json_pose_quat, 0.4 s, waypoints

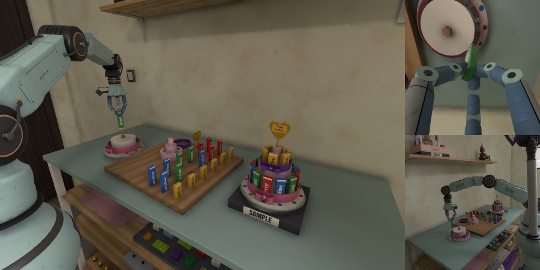R 544 364 1036, -2 -3 -100, 50 86 -4, 6, tips 0 -16 147, 7 6 144, -6 6 144. Base. Camera -73 -555 1286, 79 51 -34, 55 -84 0
{"arm": {"position": [0.544, 0.364, 1.036], "rotation": [0.006, -0.262, -0.965, 0.018], "gripper": 0.006, "thumb": [0.000, -0.016, 0.147], "index": [0.007, 0.006, 0.144], "middle": [-0.006, 0.006, 0.144]}, "base": [0.000, 0.000, 0.000]}

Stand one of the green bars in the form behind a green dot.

{"arm": {"position": [0.545, 0.368, 1.033], "rotation": [0.006, -0.261, -0.965, 0.015], "gripper": 0.000, "thumb": [0.000, 0.005, 0.136], "index": [0.006, -0.007, 0.140], "middle": [-0.005, -0.007, 0.140]}}
